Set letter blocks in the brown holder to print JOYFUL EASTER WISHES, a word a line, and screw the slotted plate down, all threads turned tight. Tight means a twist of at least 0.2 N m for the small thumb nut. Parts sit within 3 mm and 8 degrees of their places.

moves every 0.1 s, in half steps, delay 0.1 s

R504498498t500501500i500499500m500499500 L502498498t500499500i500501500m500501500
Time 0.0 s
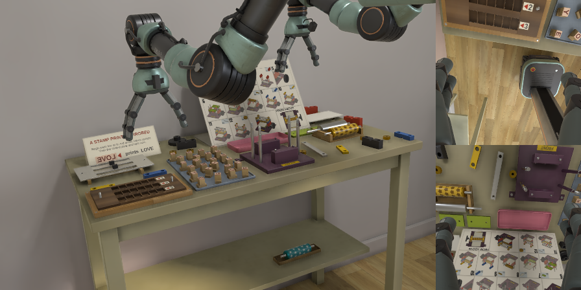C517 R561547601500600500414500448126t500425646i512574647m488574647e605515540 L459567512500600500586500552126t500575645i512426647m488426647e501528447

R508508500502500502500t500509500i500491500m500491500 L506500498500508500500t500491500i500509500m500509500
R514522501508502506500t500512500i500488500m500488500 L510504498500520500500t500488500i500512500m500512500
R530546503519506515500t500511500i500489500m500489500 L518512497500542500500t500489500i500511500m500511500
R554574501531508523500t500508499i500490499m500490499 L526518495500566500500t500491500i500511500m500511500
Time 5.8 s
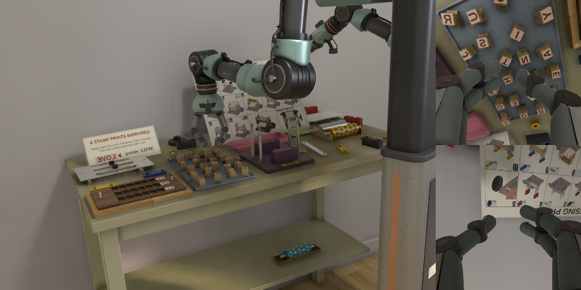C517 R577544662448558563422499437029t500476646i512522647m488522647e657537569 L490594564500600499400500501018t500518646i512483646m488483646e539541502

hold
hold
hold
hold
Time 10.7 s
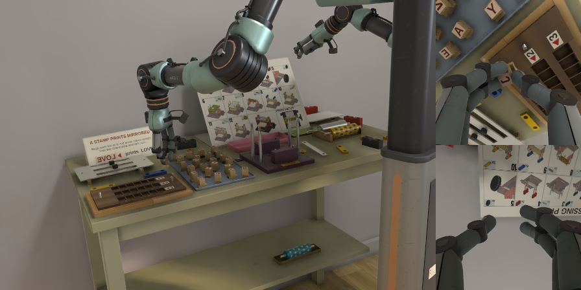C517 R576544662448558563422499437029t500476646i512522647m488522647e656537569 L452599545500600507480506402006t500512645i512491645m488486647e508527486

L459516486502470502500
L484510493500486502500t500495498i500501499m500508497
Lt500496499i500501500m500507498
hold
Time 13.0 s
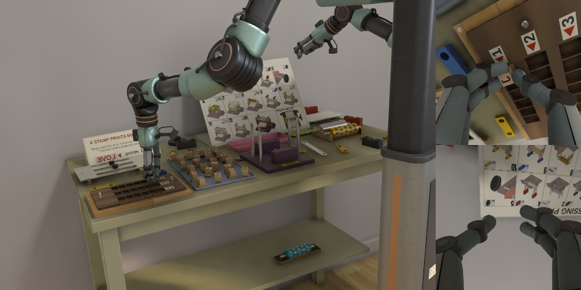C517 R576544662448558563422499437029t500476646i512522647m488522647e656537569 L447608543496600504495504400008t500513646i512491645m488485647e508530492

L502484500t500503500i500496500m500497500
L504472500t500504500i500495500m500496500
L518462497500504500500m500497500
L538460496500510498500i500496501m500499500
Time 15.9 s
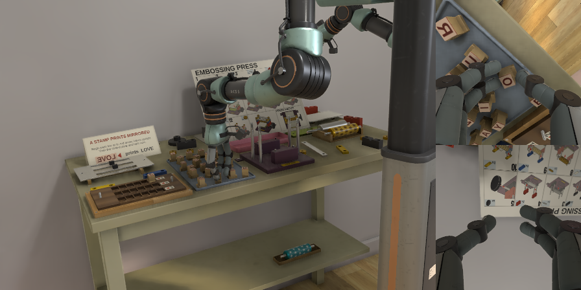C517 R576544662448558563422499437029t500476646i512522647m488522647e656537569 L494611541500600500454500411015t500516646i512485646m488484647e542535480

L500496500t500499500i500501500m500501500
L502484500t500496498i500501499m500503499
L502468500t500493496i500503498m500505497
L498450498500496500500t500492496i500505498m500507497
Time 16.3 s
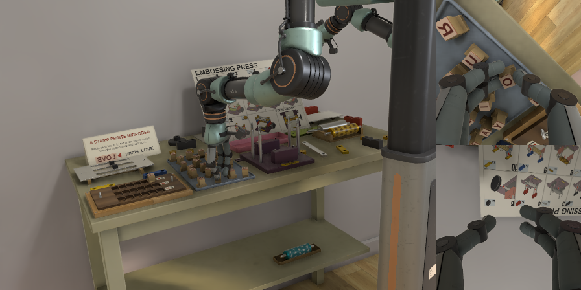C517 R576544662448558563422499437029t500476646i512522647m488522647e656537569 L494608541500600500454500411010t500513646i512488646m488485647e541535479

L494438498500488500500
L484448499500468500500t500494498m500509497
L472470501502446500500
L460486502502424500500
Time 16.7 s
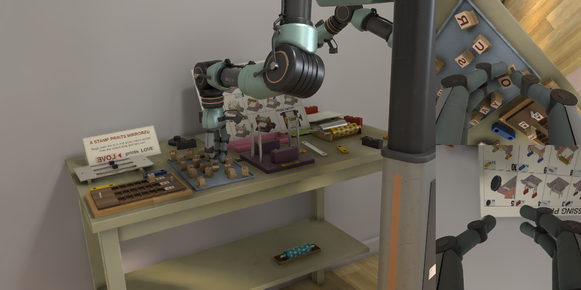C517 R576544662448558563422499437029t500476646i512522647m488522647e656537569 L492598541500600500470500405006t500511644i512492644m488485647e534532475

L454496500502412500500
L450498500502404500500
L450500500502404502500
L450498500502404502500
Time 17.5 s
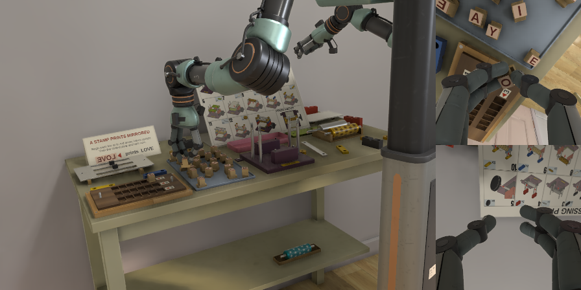C517 R576544662448558563422499437029t500476646i512522647m488522647e656537569 L470597542497600500588503453005t500511645i512492644m488485647e518530479

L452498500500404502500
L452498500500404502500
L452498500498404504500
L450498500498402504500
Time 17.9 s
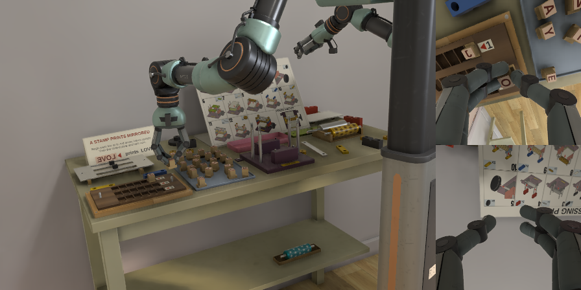C517 R576544662448558563422499437029t500476646i512522647m488522647e656537569 L459597542496600498597504522005t500511645i512492644m488485647e513529485

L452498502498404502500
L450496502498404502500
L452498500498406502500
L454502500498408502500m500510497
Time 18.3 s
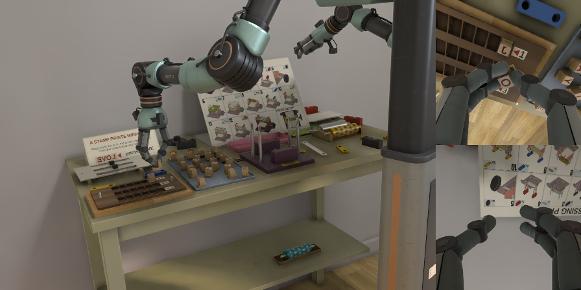C517 R576544662448558563422499437029t500476646i512522647m488522647e656537569 L447597542499600493552506585005t500511645i512492644m488485647e506528493

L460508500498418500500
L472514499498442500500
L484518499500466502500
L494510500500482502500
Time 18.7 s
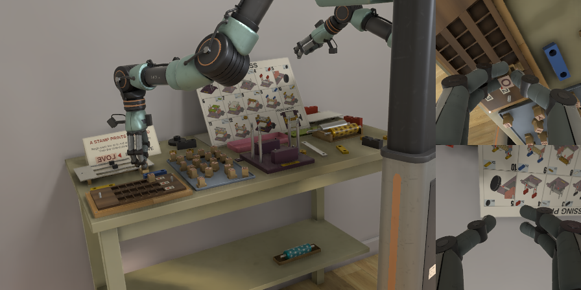C517 R576544662448558563422499437029t500476646i512522647m488522647e656537569 L440600542502600492511507599005t500511645i512492644m488485647e501527500

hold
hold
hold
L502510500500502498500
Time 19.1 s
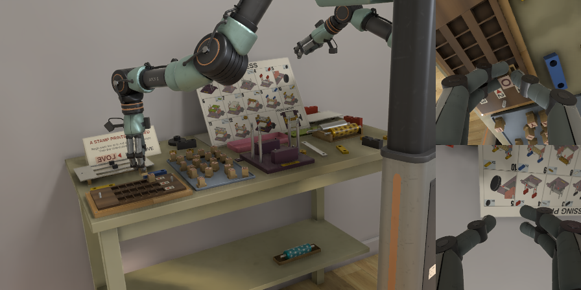C517 R576544662448558563422499437029t500476646i512522647m488522647e656537569 L440601542502600492506507600005t500511645i512492644m488485647e501527501

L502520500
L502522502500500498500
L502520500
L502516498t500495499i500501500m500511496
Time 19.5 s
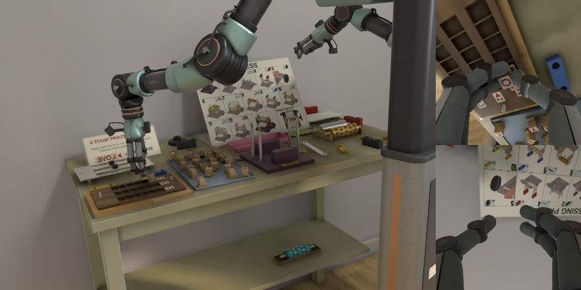C517 R576544662448558563422499437029t500476646i512522647m488522647e656537569 L440605543504600492506507600005t500511645i512492644m488485647e501527504

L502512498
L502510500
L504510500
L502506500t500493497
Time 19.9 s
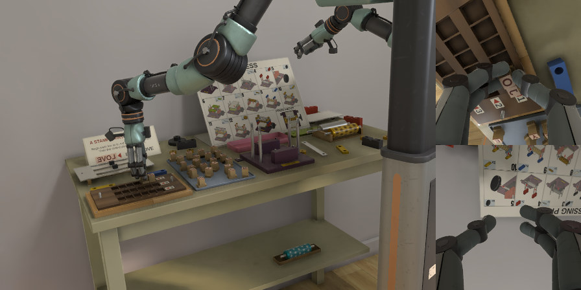C517 R576544662448558563422499437029t500476646i512522647m488522647e656537569 L439608543504600492506508600006t500512646i512493644m488486646e501528505

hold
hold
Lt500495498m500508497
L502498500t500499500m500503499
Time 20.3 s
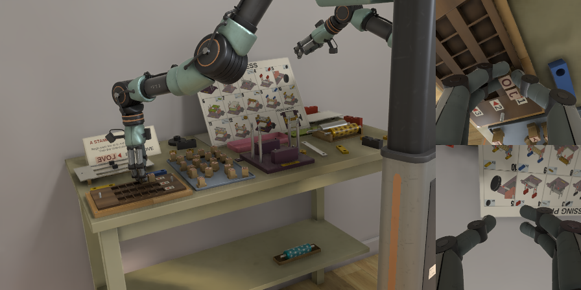C517 R576544662448558563422499437029t500476646i512522647m488522647e656537569 L439609543504600492506508600005t500512645i512493644m488486647e501528506

L502496500t500501500i500499500m500499500
L502492498t500503500i500497500m500498500
L504480498500502500500t500504500i500496500m500497500
L506468500500504500500t500504500i500495500m500497500
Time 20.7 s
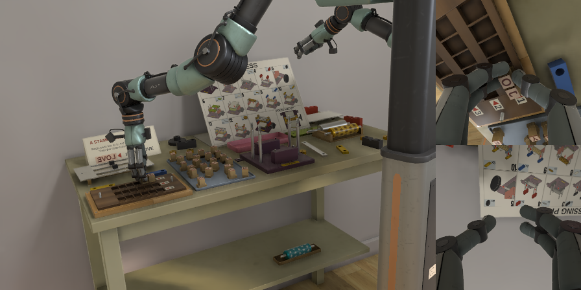C517 R576544662448558563422499437029t500476646i512522647m488522647e656537569 L439608543504600492507508599009t500514646i512492644m488483647e501528504

L518462501500518500500t500504500
L534464504502536502500i500496501m500501500
L556476507504562502500i500496502
L575490510504584500500i500496502
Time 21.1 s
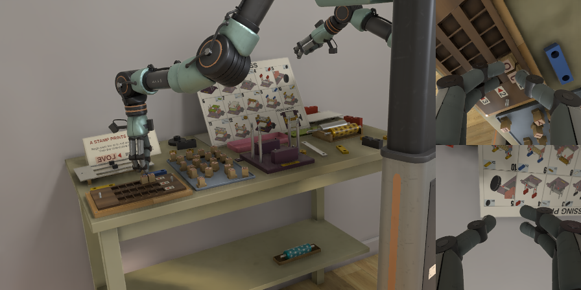C517 R576544662448558563422499437029t500476646i512522647m488522647e656537569 L444601543501600493526507596016t500518646i512487645m488482647e506529497

L585498514506596498500
L587498514506598498500i500498501
L589498514506600498500
L585500512504598496500
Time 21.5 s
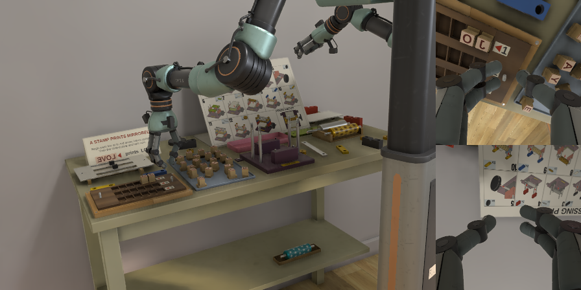C517 R576544662448558563422499437029t500476646i512522647m488522647e656537569 L462600546498600497583503555018t500518646i512484647m488483647e518533488

L571508511504582496500i500499500
L552516507502562498500
L530522505502536498500
L514524501500516498500
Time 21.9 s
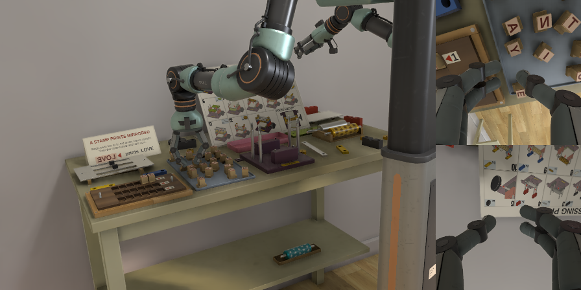C517 R576544662448558563422499437029t500476646i512522647m488522647e656537569 L476603549499600500600501503018t500518646i512483647m488483647e527536487

L504516500
hold
hold
hold
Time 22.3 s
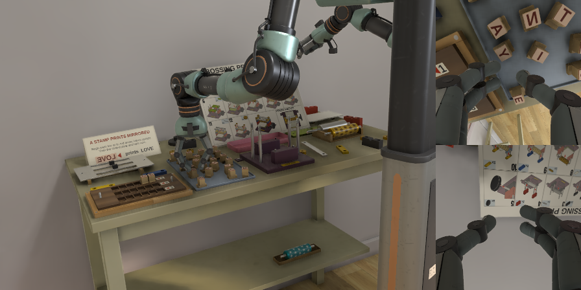C517 R576544662448558563422499437029t500476646i512522647m488522647e656537569 L477606549500600500600500500018t500518646i512483647m488483647e527536488

L499496512502492500500
L495496528502486500500
L494496534500484500500
L494496532500486500500
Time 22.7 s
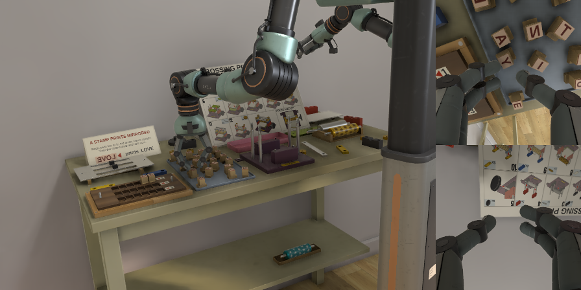C517 R576544662448558563422499437029t500476646i512522647m488522647e656537569 L476606553500600500600500508018t500518646i512483647m488483647e527537493

L497498520500490500500
hold
hold
hold
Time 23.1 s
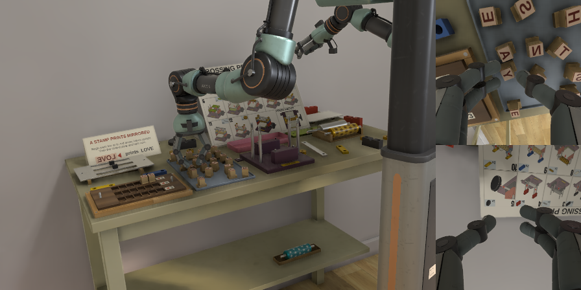C517 R576544662448558563422499437029t500476646i512522647m488522647e656537569 L475605556500600500599500512018t500518646i512483647m488483647e527538496

hold
L500504498
L500508498
L502514500
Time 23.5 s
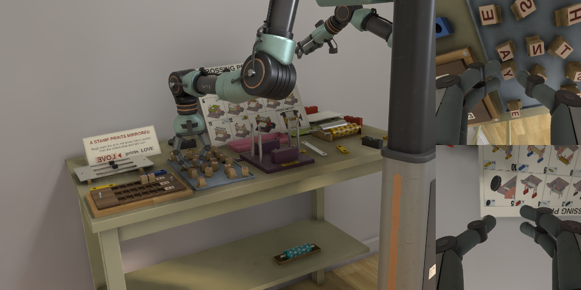C517 R576544662448558563422499437029t500476646i512522647m488522647e656537569 L475607556500600500599500512018t500518646i512483647m488483647e527538496

L502516500500502500500
L502516498
L500512498
L500506500
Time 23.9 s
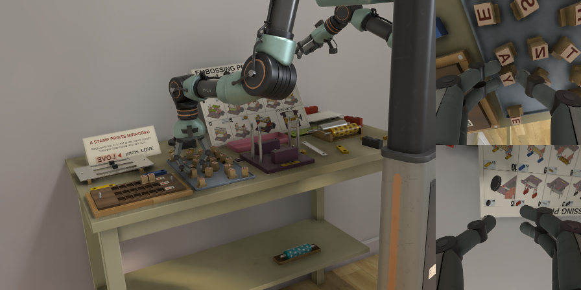C517 R576544662448558563422499437029t500476646i512522647m488522647e656537569 L475610556500600500599500511018t500518646i512483647m488483647e527538498

hold
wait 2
Lt500495500i500505500m500505500
L502500498
Lt500495500i500505500m500505500
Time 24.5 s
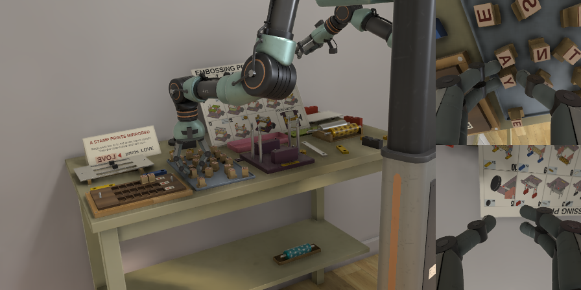C517 R576544662448558563422499437029t500476646i512522647m488522647e656537569 L475611556500600500599500511012t500515646i512486647m488486647e527538498

L502494498t500499499i500501499m500502499
L502482498t500496498i500502499m500504498
L502468498500498502500t500493497i500504498m500506497
L498450498500494502500t500492497i500505498m500507497
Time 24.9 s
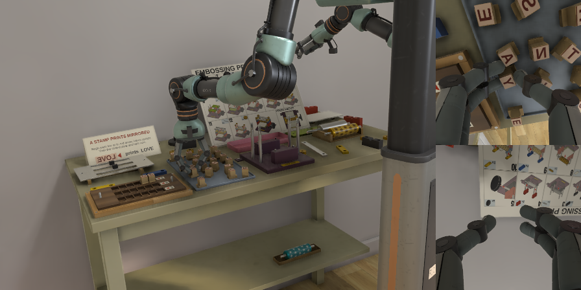C517 R576544662448558563422499437029t500476646i512522647m488522647e656537569 L475609556500600500599500511010t500514645i512488646m488486647e527538497

L490436494498488500500
L469446485498468500500m500508497
L447466477498446502500m500509497
L426486469498426502500
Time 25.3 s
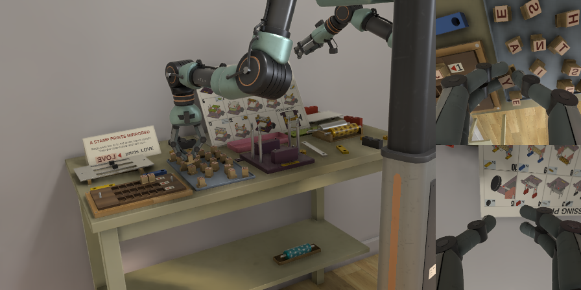C517 R576544662448558563422499437029t500476646i512522647m488522647e656537569 L470598554499600499596501528006t500512645i512492644m488486647e520535493

L412496464496410504500i500501500
L406498462494404504500
L410498464494406502500
L414502464494410502500
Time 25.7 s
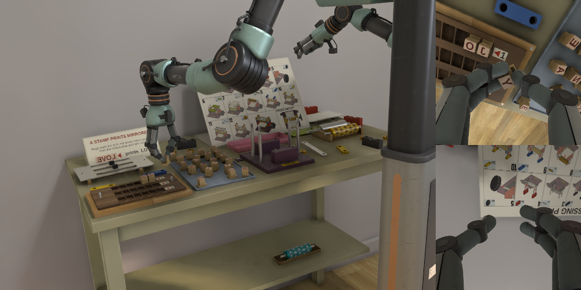C517 R576544662448558563422499437029t500476646i512522647m488522647e656537569 L449597546500600494551505586006t500512645i512493644m488486647e507530495

L422508468496418502500
L447514477496442502500
L469516485498466500500
L488512495500484500500
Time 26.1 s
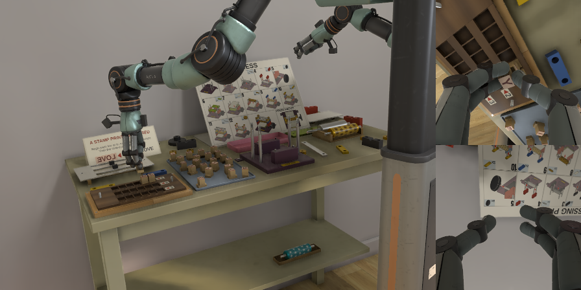C517 R576544662448558563422499437029t500476646i512522647m488522647e656537569 L436600540502600492510508599006t500512645i512493644m488486647e499525501

hold
L504498500
hold
hold
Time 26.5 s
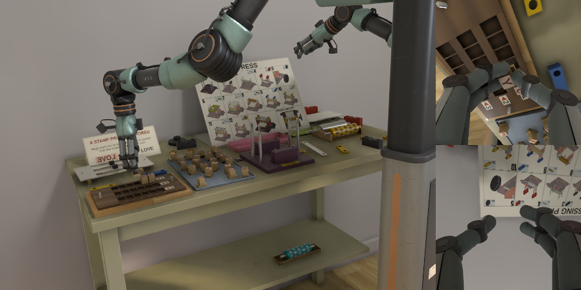C517 R576544662448558563422499437029t500476646i512522647m488522647e656537569 L435601540503600492506508600006t500512645i512493644m488486647e498525502

hold
L502508500502500502500
L500518500504500504500
L502522500504500502500
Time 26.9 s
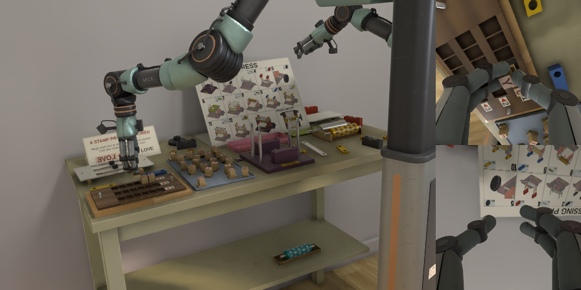C517 R576544662448558563422499437029t500476646i512522647m488522647e656537569 L435603540502600494506506600006t500512645i512493644m488486647e499526502

L502520500
L502518500
L502514500
L502510500
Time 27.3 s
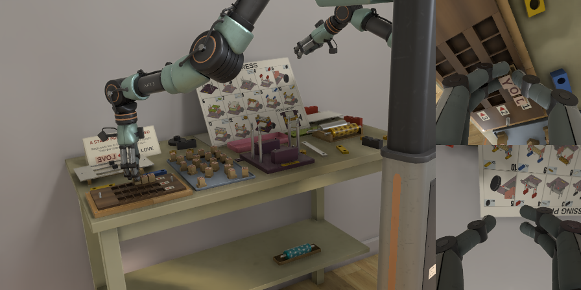C517 R576544662448558563422499437029t500476646i512522647m488522647e656537569 L435608540502600495506505600006t500512645i512493644m488486647e499526504

L502508500
L502504500
hold
hold
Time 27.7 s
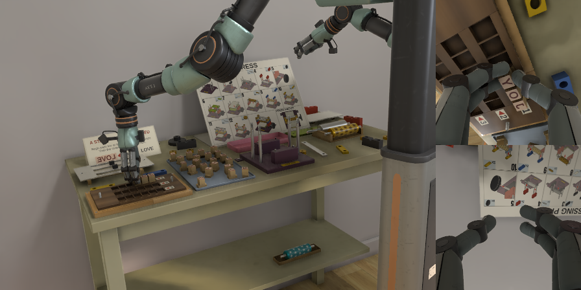C517 R576544662448558563422499437029t500476646i512522647m488522647e656537569 L435609540502600495506505600006t500512645i512493644m488486647e499526505

Lt500496499m500507498
L502496498t500499499m500503499
L502494498t500501500i500499500m500499500
L502492500t500502500i500498500m500498500
L502482500t500503500i500496500m500497500
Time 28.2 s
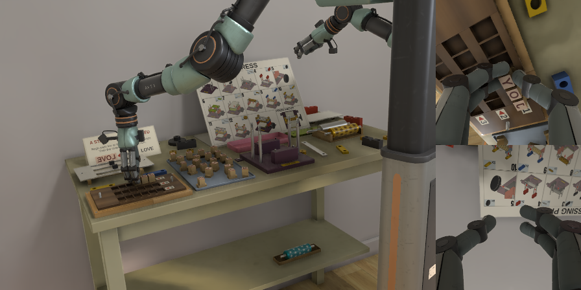C517 R576544662448558563422499437029t500476646i512522647m488522647e656537569 L435609540502600495506505600008t500514645i512493644m488485647e499526504

L504468502500502500500
L511460516500516500500
L518462535502532500500t500502500i500495501
L527476563502556500500i500495502
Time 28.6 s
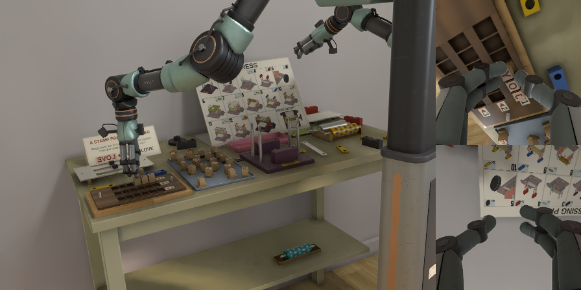C517 R576544662448558563422499437029t500476646i512522647m488522647e656537569 L436602542501600495514505599013t500516645i512489644m488483647e500526502

L536490586502578500500i500495502
L543496602504592500500t500501501
L545498608504598500500i500498501
L547498608504598500500
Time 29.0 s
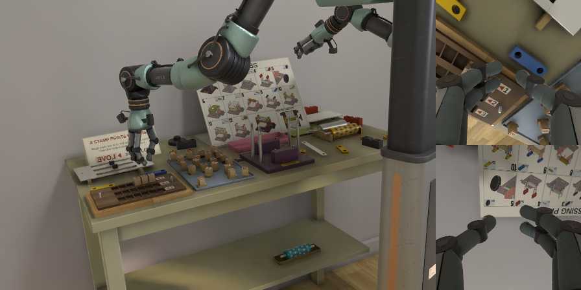C517 R576544662448558563422499437029t500476646i512522647m488522647e656537569 L443601561499600497566503575017t500518645i512484646m488483647e505530515

L547498606502598498500i500499500
L545498604502598498500i500499500
L541498598502592498500
L534506582502576498500
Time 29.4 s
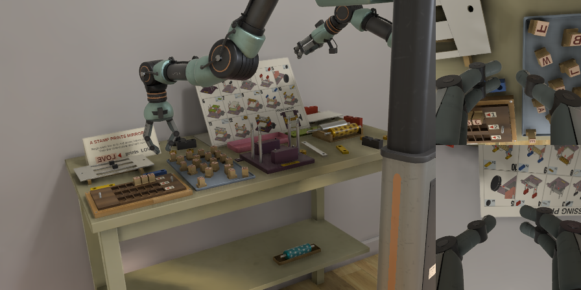C517 R576544662448558563422499437029t500476646i512522647m488522647e656537569 L453601585499600500599501511018t500518646i512483646m488483647e511530532

L525514559502556498500
L516520531500534498500
L509520512500514500500
L502512500
